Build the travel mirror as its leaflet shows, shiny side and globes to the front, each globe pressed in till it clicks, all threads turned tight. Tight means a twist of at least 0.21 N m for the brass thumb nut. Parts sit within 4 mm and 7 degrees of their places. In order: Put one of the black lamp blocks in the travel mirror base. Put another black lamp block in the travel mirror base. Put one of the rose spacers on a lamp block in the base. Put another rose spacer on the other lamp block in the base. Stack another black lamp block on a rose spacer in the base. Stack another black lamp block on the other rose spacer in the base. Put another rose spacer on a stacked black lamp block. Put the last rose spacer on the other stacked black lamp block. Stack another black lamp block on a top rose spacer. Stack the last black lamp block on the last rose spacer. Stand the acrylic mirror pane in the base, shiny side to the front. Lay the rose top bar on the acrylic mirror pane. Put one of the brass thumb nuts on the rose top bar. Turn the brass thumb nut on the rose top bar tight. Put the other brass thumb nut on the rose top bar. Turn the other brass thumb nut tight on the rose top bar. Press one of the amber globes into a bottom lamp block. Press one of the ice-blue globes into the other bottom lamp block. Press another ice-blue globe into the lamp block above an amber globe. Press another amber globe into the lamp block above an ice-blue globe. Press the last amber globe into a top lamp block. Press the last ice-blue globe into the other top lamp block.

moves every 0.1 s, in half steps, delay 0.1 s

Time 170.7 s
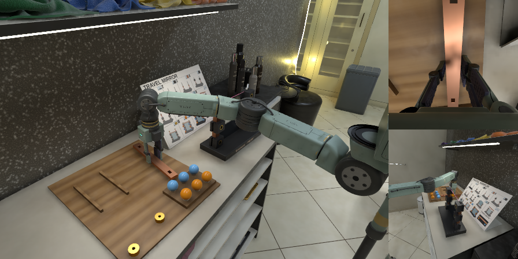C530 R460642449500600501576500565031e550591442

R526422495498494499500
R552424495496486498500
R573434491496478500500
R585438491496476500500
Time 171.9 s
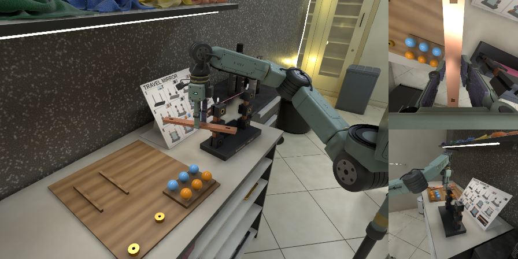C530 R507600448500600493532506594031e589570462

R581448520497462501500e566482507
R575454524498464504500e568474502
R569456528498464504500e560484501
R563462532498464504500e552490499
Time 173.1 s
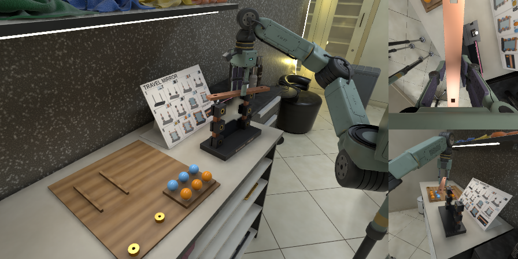C530 R545579473499600495450504587031e623560461

R512500567506466500500e498498499
R501508572506468500500e483504504
R487512568506474500500
R479512552506484500500
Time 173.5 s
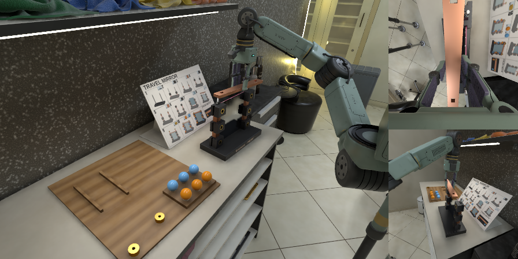C530 R546580488500600498430501571031e622560461

R479508530504494500500
R486504514
R494500504
hold
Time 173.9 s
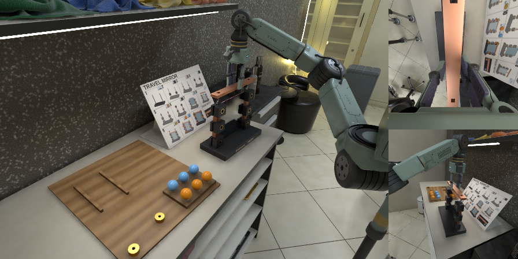C530 R543582494500600500426500568031e617561462

R500498500
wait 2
R498508499
R498518499497498501500
R500522500
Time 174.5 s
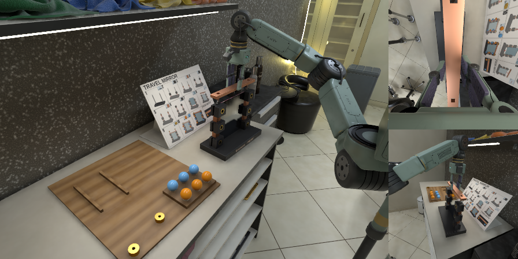C530 R542583494500600500426500568031e617562462

R500520500
R501518498
R501518498
R500520500
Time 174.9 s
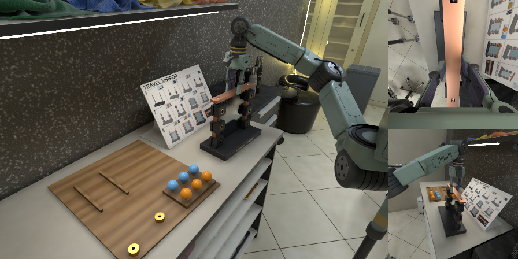C530 R542588494499600499426500567031e619564463

R500518500
hold
R500502500
R500500500
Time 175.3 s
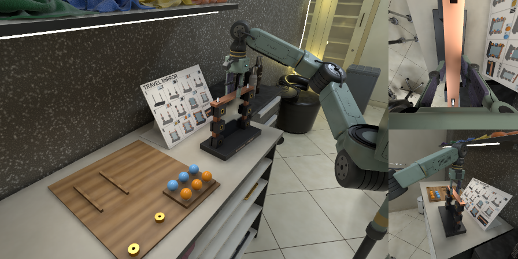C530 R542591494500600500426500567031e620566464

hold
R500502500500500500516
hold
hold
hold
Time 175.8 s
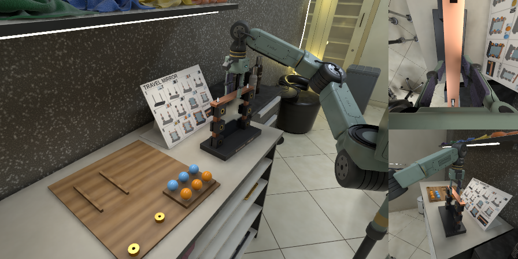C530 R542591494500600500426500567042e620566464

hold
hold
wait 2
R495478496500498500500
R487458488500494500503
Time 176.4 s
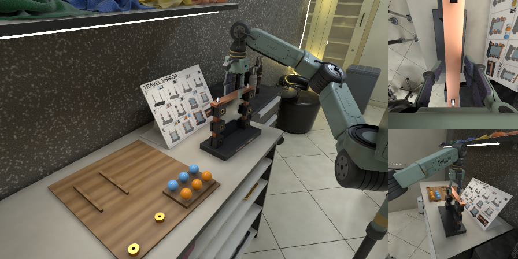C530 R542591494500600500426500567047e620566464

R465454464500484500500
R444464441500472500500
R432476427500466500500
R429488424500464500500
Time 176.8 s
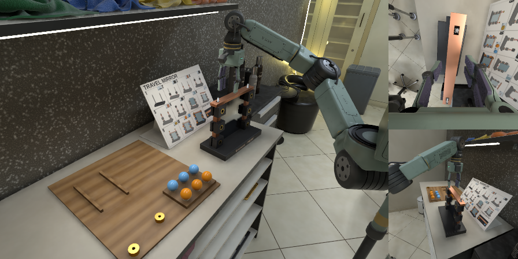C530 R533582485499600500417500555050e612562462

R429496419500462500500
R432502418500464500500
R436506418500466500500
R438510414500464500500
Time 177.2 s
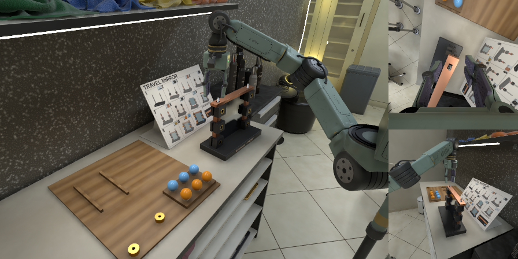C530 R518581467500600500405500530050e600561460

R439514415500464500500
R442518414500466500500
R443522412499466502500
R447526414499466502500
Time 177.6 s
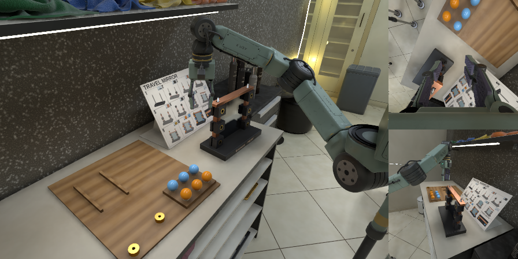C530 R505585448501600500400501503050e587562457

R450530415500466500500
R451532413500466500500
R454536412499466502500
R458540412499468502500
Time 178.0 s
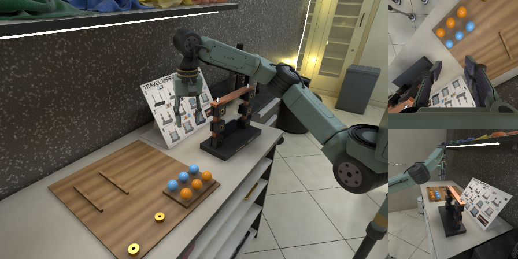C530 R495590431501600501402501480050e575564452

R460542413500468500500
R462544413498468499500
R464548412497468501500
R466552413499468502500
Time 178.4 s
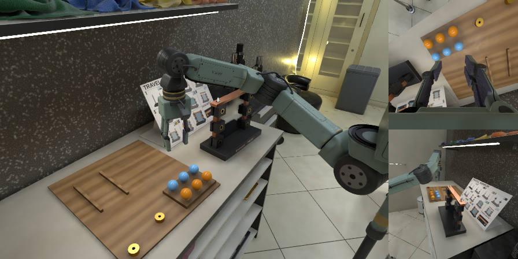C530 R485601410501600500411501454050e563569446

R469554412499468502500
R471556417500470500500
R473560418500470500500
R477562424499472502500
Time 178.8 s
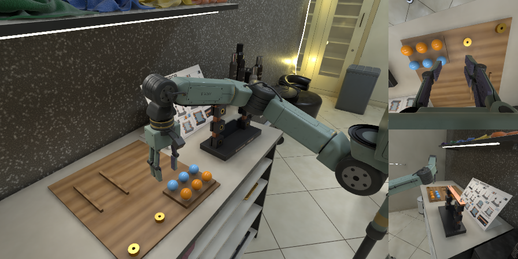C530 R478613390501600501425501434050e552574439

R482568437497478501500
R489570457497484501500
R495558476
R497542490500496500500
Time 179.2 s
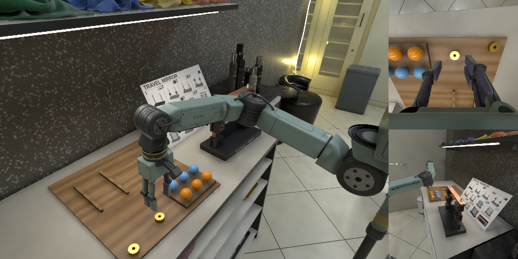C530 R475628378500600500436500423050e545582433

R499520497
hold
hold
hold
hold
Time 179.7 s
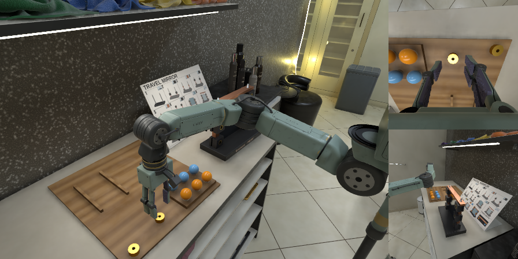C530 R474632378500600500436500423050e544585433

R499516502
R499534502
R499544502
R499540502
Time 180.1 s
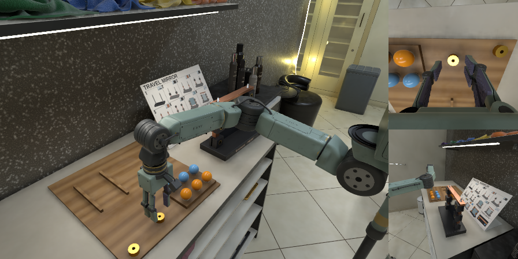C530 R474637378500600500436500423050e544586434

R499536502499502502500
R499528502499502502466
R500516500
R500508500
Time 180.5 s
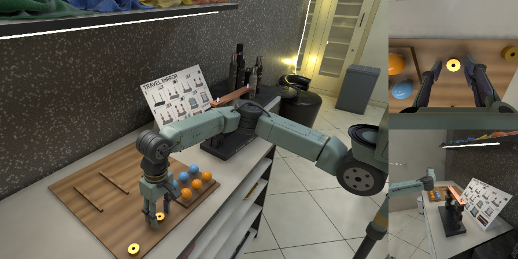C530 R474644378500600500436499423049e544590435

R500504500
hold
hold
hold
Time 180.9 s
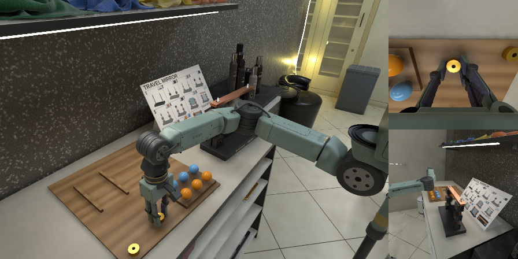C530 R474645378499600500436499423028e544591435

hold
hold
R500478500
R502452501
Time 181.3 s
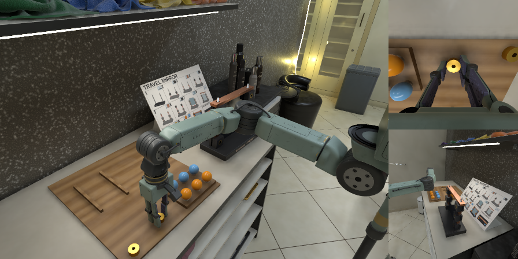C530 R474644378500600500436499423027e544591435

R507432509
R513424522502498501500
R525424545
R537430563501498498500
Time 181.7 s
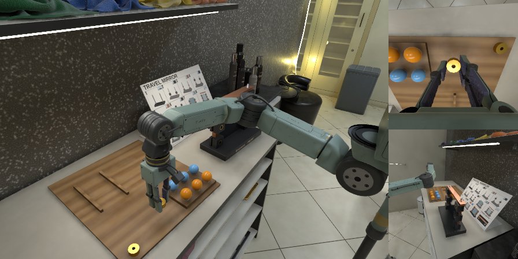C530 R476630382499600500437499423027e546584436

R544434574499496497500
R545436576
R545440576500496500500
R546442577
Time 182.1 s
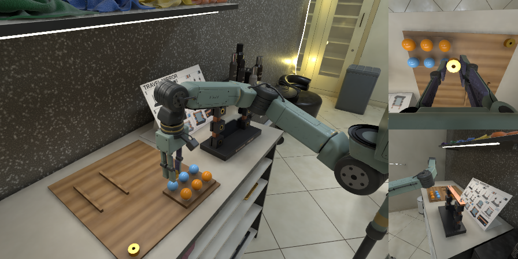C530 R486615398499600499438499421027e557578445

R548444580501496498500
R547444582501496498500e565466531
R546450579501496498500e570456524
R549450582500496500500e568468523
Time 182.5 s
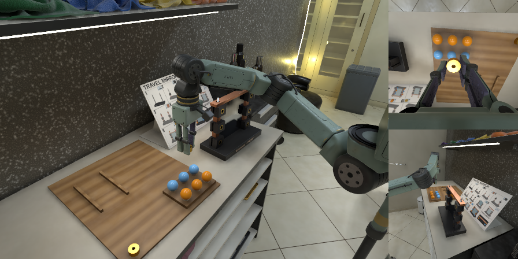C530 R496603415499600500441499419027e571572454

R549452582500496500500e560486522
R550454585501494498500e556490521
R548458584501494498500e553492517
R550460585500494500500e554492515
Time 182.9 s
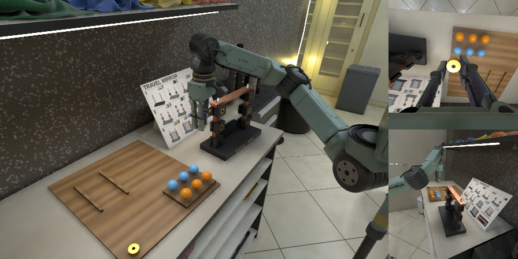C530 R507592433499600499444499417027e585567459

R552462590501494498500e564474507
R551466587501494498500e558472502
R552470586502494501500e552488506
R552474590502494501500e548492504
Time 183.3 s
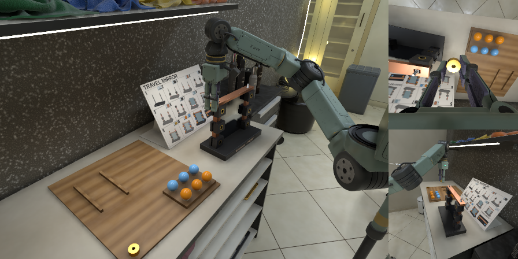C530 R519584453500600499448499415027e598563461

R540482587501494498500e535488499
R524490579501496498500e519488497
R503498557
R486506533502498501500
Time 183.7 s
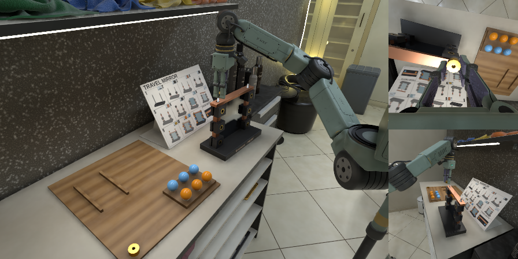C530 R526581471500600499451499413027e606561461

R485506516
hold
R499500502
hold
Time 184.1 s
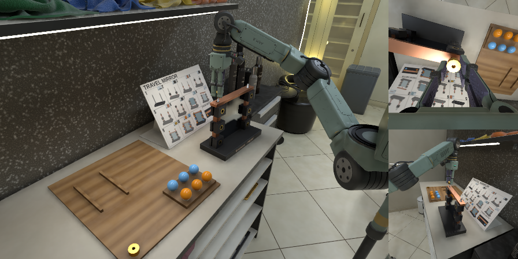C530 R524582474500600500452500412027e604562461

hold
hold
hold
R498508499501500498500
R498516499
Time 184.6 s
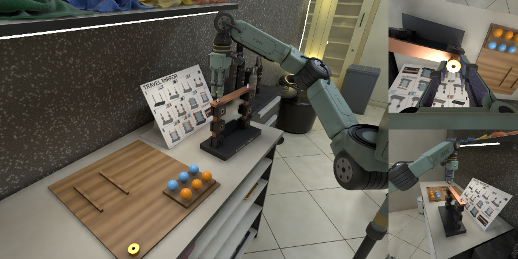C530 R524582474500600500452500412027e604562461

R498518499
R500514500
R500514500
R500514500
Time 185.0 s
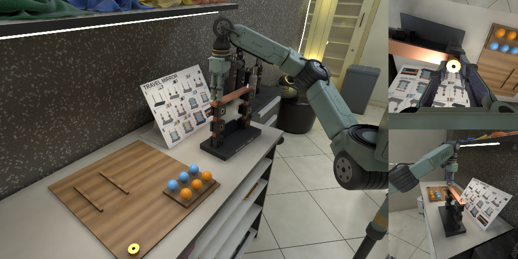C530 R524586474500600500452500412027e604563462

hold
R500502500
hold
hold
R500502500500546500500
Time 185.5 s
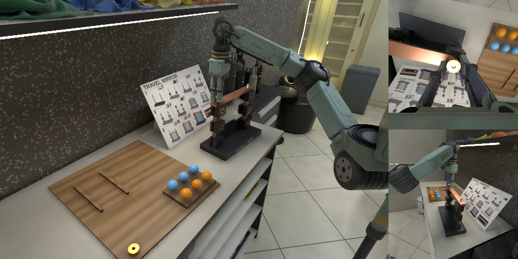C530 R524587474500600500452500412027e605564462

R501502498500592500500
R501502498501608498500
R501502498500608500500
R501502498500610500500
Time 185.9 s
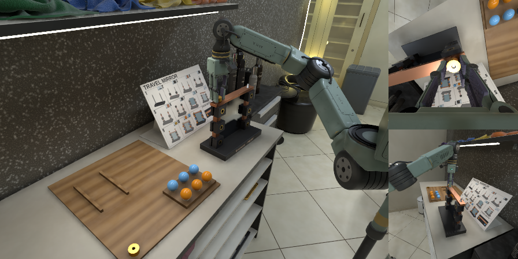C530 R524587474500600500409500460027e606561461

R501502498501610498500e509468482
R501502498500610500500
R501502498500610500500e502494496
R499502497501610498500e497502501
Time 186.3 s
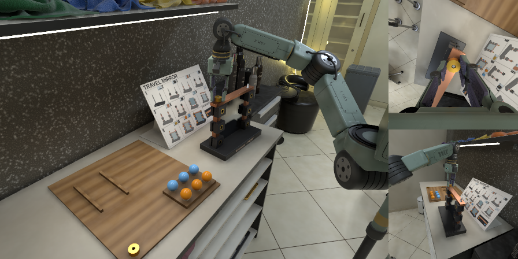C530 R524587474500600500408500540027e608555458

R498502499500610500500e498504504
R498502499500610500500e500502500
R498502499500608500500e497506501
R498502499500610500500
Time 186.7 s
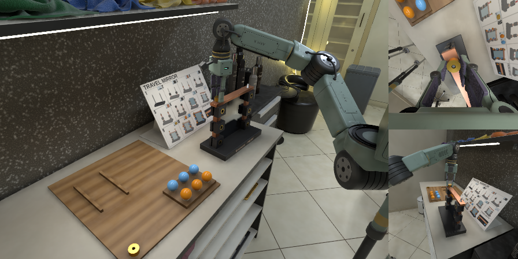C530 R524587474500600500468500595027e608556458

R498502499501610498500e500500500
R498502499503610499500e499500502
R500502500500608500500e498506504
R500502500502608501500e500500500
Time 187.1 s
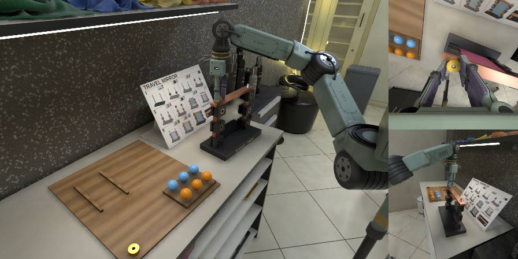C530 R524587474501600500548500587027e607555458

R500502500503608499500e499504502
R500502500501610498500
R500502500501608498500e498498499
R500502500501610498500e500502500
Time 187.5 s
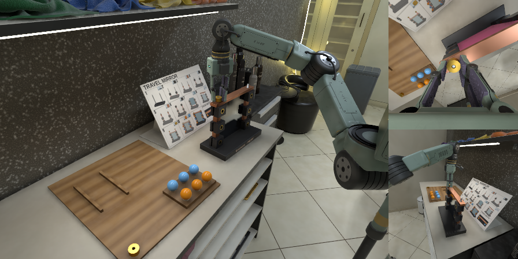C530 R524587474500600500597500524027e607555458

R500502500501610498500e497504501
R500502500501608498500e497502501
R500502500501608498500e502496496
R502502501501610498500e500500500
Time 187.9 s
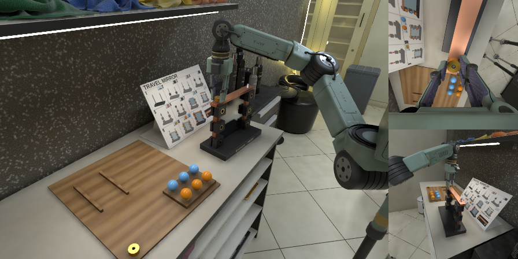C530 R524587474500600500583500445027e607556458

R502502501501610498500
R502502501501610498500
R502502501501598498500
R500502500500554500500
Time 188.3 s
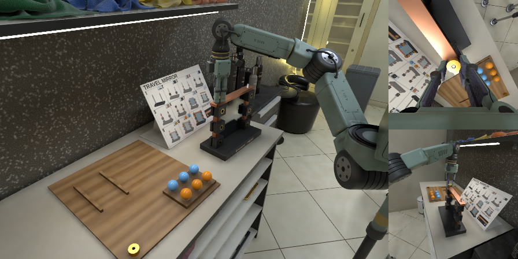C530 R524587474500600500516500401027e608553457

R500502500500518500500
hold
hold
R500502500500500500511
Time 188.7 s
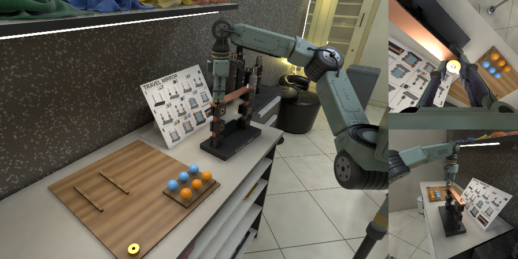C530 R524587474500600500500500400027e608551455

hold
hold
hold
hold
